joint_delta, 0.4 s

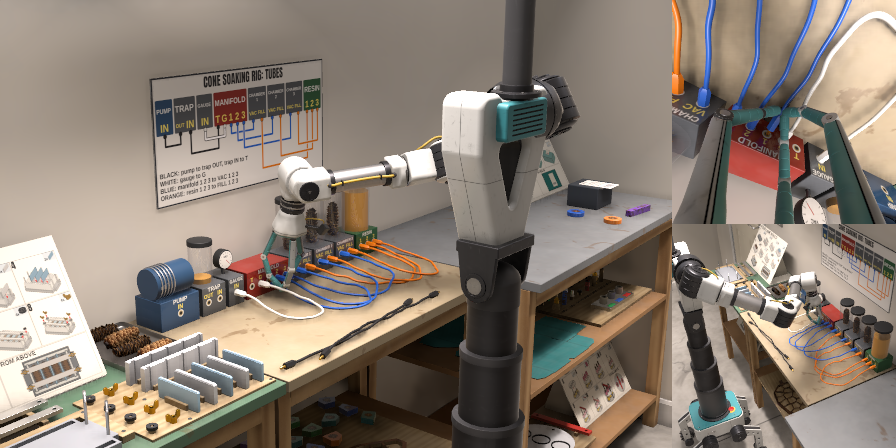R joints 61 26 -80 87 55 -80 -32, 655 -83 878, 19 1 -98, -5 100 0, 0, tips 0 -12 198, 2 1 200, -3 3 196. Torso joints 477. Base. Camera -891 1451 1634, 64 -72 -26, -75 -66 0

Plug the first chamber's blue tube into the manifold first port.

R505502502500501500491545t500529488i463479476m528483484 B500500500
